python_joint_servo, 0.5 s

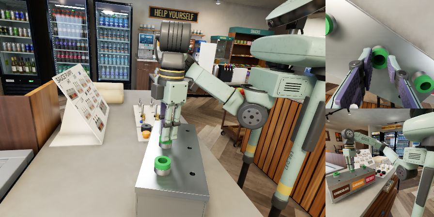R joints 26 115 -70 104 120 -101 58, 582 236 170, 0 0 -100, 47 -88 0, 25. Torso joints 604. Base. Camera 607 688 397, -2 -94 -34, -100 -1 8
arm.servo_j([0.452, 2.009, -1.216, 1.824, 2.093, -1.771, 1.018])
arm.gripper.move(0.025)
torso.move(0.604)
base.move(0.000, 0.000, 0.000)

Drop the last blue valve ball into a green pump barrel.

arm.servo_j([0.604, 2.013, -1.172, 1.846, 2.115, -1.793, 1.066])
torso.move(0.605)
